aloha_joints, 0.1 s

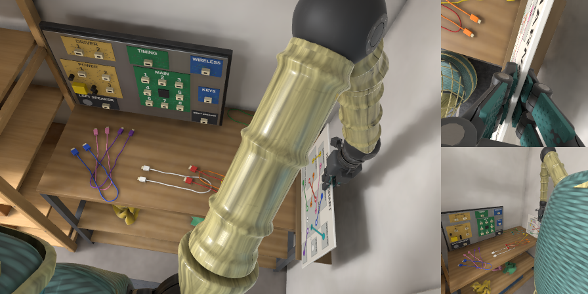R joints 146 24 -55 118 36 -29 -70, 379 -709 1044, 1 1 -100, -32 -95 -1, 6. Torso joints 761. Camera 33 -214 1954, 49 -17 -85, -21 -98 8
[2.542, 0.414, -0.956, 2.060, 0.622, -0.499, -1.222, 0.06, 0.761]

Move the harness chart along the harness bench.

[2.529, 0.408, -0.954, 2.058, 0.620, -0.501, -1.215, 0.41, 0.761]
